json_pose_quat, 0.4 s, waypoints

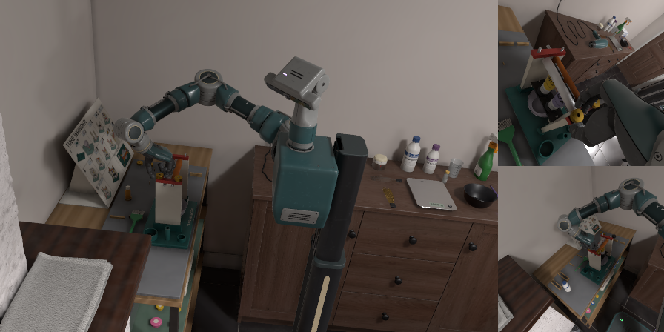R 486 -173 260, -1 0 -100, -84 -54 1, 29, tips 15 25 124, 24 69 125, 6 69 126, -10 40 66, -22 39 60. Base. Camera 209 1233 1194, -1 -85 -52, -99 -5 10
{"arm": {"position": [0.486, -0.173, 0.260], "rotation": [0.005, 0.878, -0.478, -0.005], "gripper": 0.029, "thumb": [0.015, 0.025, 0.124], "index": [0.024, 0.069, 0.125], "middle": [0.006, 0.069, 0.126], "ring": [-0.010, 0.040, 0.066], "little": [-0.022, 0.039, 0.060]}, "base": [0.000, 0.000, 0.000]}

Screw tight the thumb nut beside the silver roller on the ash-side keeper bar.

{"arm": {"position": [0.485, -0.173, 0.259], "rotation": [0.005, 0.877, -0.480, -0.004], "gripper": 0.021, "thumb": [0.015, 0.029, 0.124], "index": [0.024, 0.065, 0.125], "middle": [0.006, 0.064, 0.125], "ring": [-0.010, 0.041, 0.066], "little": [-0.021, 0.039, 0.060]}}
